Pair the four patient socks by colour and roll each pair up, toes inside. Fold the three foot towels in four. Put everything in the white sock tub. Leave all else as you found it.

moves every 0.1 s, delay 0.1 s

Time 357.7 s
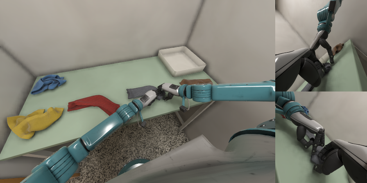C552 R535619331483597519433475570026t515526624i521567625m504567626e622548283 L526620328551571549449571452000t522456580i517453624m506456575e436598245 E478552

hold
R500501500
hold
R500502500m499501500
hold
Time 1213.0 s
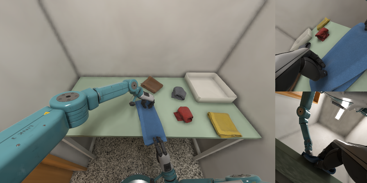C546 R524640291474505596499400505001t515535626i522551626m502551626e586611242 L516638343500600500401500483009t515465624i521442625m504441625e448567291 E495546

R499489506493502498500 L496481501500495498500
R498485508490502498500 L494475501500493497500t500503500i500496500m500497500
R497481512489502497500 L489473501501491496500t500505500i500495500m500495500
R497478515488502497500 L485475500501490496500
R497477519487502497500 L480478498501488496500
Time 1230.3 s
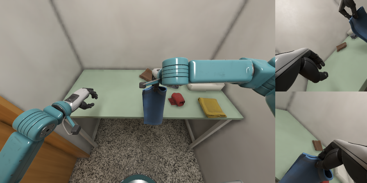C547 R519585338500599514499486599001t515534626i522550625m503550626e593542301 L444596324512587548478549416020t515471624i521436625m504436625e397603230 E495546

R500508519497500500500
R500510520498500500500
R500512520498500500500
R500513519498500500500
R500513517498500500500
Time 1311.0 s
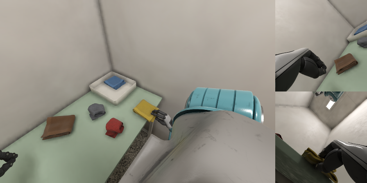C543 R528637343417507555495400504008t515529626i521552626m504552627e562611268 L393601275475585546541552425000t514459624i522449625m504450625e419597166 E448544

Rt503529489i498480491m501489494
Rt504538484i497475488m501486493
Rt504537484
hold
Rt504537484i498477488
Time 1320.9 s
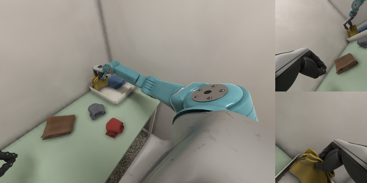C544 R428609407464590524426456551004t515530625i521549625m508549626e522579341 L393601275475585546541552425000t514459624i521449626m504450625e419597166 E448544

R514511491501500502500
R512512492501500501500
R511512493501500501500
R511513493501500502500
R511513493
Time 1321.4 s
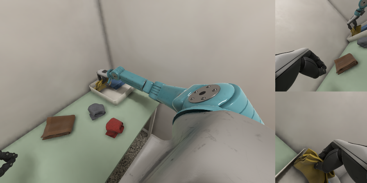C544 R434615403461588526427453550004t515530625i521549625m508549626e531585339 L393601275475585546541552425000t514459624i521449626m504450625e419597166 E448544

R510513493501500501500 Li499503499
R509514494501500501500
R509514494501500502500
R509515494501500502500 Li500503499
R508516494502500502500
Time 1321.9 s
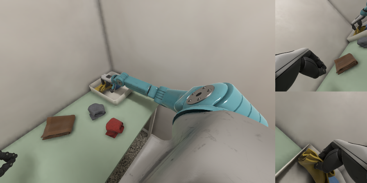C544 R440622399459587528429450549004t515530625i521549625m508549626e537590335 L393601275475585546541552425000t514459624i521449626m504450625e419597166 E448544

R506516495502499502500
R505515496501500502500
R505514498501500502500 Li500502499
R503511498501500502500
R502508499
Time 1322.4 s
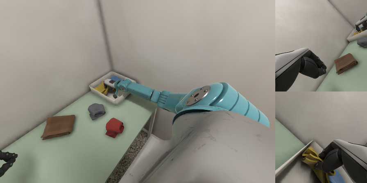C544 R443630397455584530430446548004t515530625i521549625m508549626e541593332 L393601275475585546541552425000t514459624i521449625m504450625e419597166 E448544

R500504499501500501500
hold
R500501500500500500500
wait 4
R499500501i497478489
R498500501t502527490i499488494m497495496
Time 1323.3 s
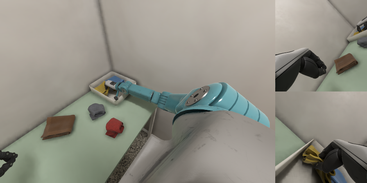C544 R443632397454584531431445547004t515530625i521549625m508549626e541594331 L393601275475585546541552425000t514459624i521449625m504450625e419597166 E448544

R497500502t500509497i500508501m496508499
R497500502t499498499i499512500m497515500
R497499502t499495499i497517499m498516499
R497499501500499499500t500494500i498515498m498513499
Ri499509499m499505500
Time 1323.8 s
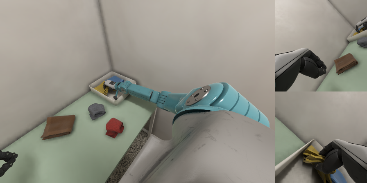C544 R442632398454584531431445547018t515529624i522561625m505564625e540593332 L393601275475585546541552425000t514459624i521449625m504450625e419597166 E448544

R500499501500500500500t500499500i500502500m500500501 Li499503499
Ri500498501
R500500500t500501500
Rm500499500 Li500503499
hold
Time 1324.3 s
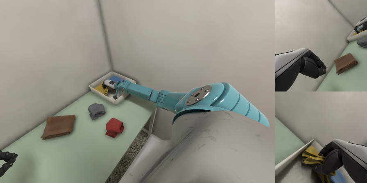C544 R442632398455584531430445547027t515526624i521568625m504568626e539593333 L393601275475585546541552425000t514459624i521449625m504450625e419597166 E448544

hold
hold
R503500498
R506500496499500499500
R509499494498500498500
R511498493498500497500
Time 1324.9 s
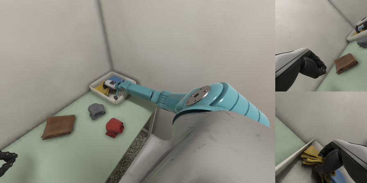C544 R443632397455584530430446547026t515526624i521568625m504567625e541593332 L393601275475585546541552425000t514459624i521449625m504450625e419597166 E448544

R512498492498500497500
R512496493498500496500
R510493494497500496500
R507489495497500495500
R505486494496500495500 Lt501498499
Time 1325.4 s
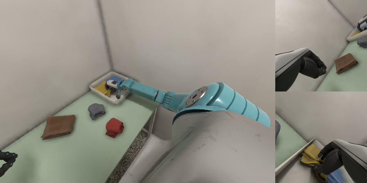C544 R449629393461588526427453550026t515526624i521568625m504567625e547594331 L393601275475585546541552425000t514459624i521449625m504450625e419597166 E448544

R504483495496500494500
R503482496496500495500
R502483495497500495500
R501484494497500495500
R500485494497499496500
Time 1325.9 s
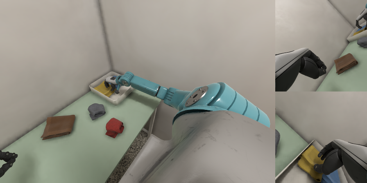C544 R451621390470593520423464552026t515526624i521568625m504567625e549590334 L393601275475585546541552425000t514459623i521450625m504450625e419597166 E448544

R499485492497499496500
R498486491497499496500
R498486490498499496500
R497486490498499496500
R496486489498499496500
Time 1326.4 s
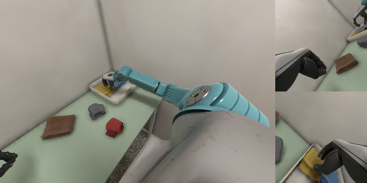C544 R451613385476596515420472552026t515526624i521568625m504567625e548587337 L393601275475585546541552425000t514459623i521450625m504450625e419597166 E448544

R494486488497499497500
R494488488497499497500
R494489489498499497500
R495492492
R496495494
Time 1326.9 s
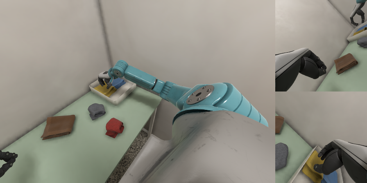C544 R448607379482598511417479552026t515526624i521568625m504567625e544585339 L393601275475585546541552425000t514459623i521450625m504450625e419597166 E448544

R498498497
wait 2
R500500500
hold
R499500498499500499500t500494500i500506500m500506500 L499500499
R495500494t500488500i500511500m500512500 L498500497
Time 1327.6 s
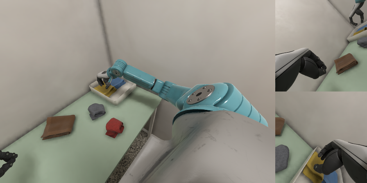C544 R447606378482598511417479552026t515526624i521568625m504568625e543585339 L393601275475585546541552425000t514459623i521450625m504450625e419597166 E448544

R490500488t500486500i500513500m500514500 L496500495
R485500482500500499500 L494500493500499500500
R481501478499500498500 L493500491
R477502475499500497500 L492499489500499500500
R476502474499500497500 L492499488500498499500
